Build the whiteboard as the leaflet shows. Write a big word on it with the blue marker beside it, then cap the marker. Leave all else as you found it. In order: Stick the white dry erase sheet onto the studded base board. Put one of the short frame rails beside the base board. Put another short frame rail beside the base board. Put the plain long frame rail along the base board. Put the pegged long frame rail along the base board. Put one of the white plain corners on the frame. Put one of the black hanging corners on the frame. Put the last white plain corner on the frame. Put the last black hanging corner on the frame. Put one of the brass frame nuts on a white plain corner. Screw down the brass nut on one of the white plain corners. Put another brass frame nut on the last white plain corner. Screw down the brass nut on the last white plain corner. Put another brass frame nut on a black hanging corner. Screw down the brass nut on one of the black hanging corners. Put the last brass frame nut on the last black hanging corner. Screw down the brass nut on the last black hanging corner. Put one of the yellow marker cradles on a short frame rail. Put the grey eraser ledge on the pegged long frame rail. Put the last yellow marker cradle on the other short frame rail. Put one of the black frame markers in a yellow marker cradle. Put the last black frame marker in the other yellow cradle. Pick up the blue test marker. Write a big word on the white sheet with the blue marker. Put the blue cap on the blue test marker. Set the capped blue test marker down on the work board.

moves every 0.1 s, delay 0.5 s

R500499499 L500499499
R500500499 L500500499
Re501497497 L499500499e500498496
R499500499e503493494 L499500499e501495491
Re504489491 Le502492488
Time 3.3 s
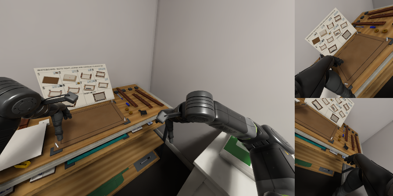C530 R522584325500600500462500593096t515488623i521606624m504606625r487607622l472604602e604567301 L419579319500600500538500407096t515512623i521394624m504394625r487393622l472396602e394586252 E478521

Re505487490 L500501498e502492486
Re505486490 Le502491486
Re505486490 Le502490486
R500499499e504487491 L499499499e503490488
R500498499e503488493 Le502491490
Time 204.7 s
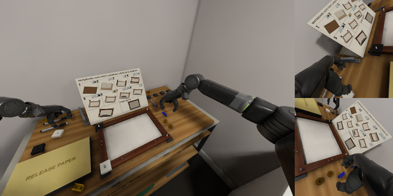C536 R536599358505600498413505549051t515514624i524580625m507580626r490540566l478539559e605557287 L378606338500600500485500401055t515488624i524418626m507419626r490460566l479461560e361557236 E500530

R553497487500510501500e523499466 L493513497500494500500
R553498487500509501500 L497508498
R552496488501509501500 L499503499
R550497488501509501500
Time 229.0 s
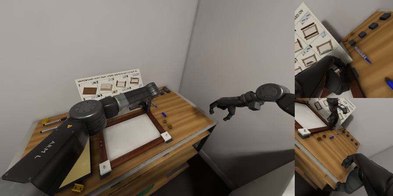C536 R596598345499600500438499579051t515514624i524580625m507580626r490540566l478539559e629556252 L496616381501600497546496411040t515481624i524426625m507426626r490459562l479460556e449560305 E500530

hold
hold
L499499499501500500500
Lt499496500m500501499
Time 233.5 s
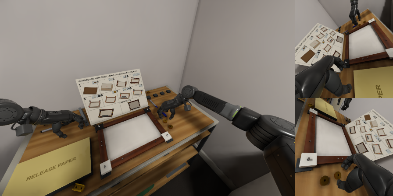C536 R527616358500600500402500520040t515519624i523574625m506575625r490540566l479539559e596566293 L409597319500600500439500421051t515487624i524420626m506420626r490460566l479461560e360554231 E500530

hold
hold
R501503499500499500500
R502507500
R502511500500498501500
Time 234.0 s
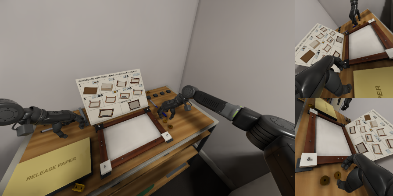C536 R528616358500600500402500520040t515519624i523574625m506575625r490540566l479539559e596566293 L410597319500600500439500421051t515487624i524420626m506420626r490460566l479461560e360554231 E500530

R502513500501498501500
R502514499
R501511499
R501507499
R501505499
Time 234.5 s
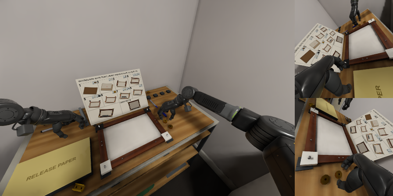C536 R528618358500600500402500519040t515519624i523574625m506575625r490540566l479539559e596567293 L410597319500600500439500421051t515487624i524420626m506420626r490460566l479461560e360554231 E500530

hold
hold
Rt500503500i500498500m500498500
Rt500509500i500492500m500492500
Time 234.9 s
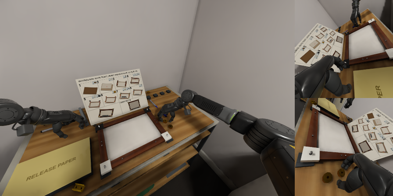C536 R528623358500600500402500518040t515519624i523574625m506575625r490540566l479539559e595570293 L410597319500600500439500421051t515487624i524420626m506420626r490460566l479461560e360554231 E500530

Rt500512500i500489500m500488500
Rt500503500i500499500m500499500
Rt500507498i500497499m500497499r500500498l500500499
Rt501511497i499495499m500496498r500500497l500500497
Rt501512497l501500497
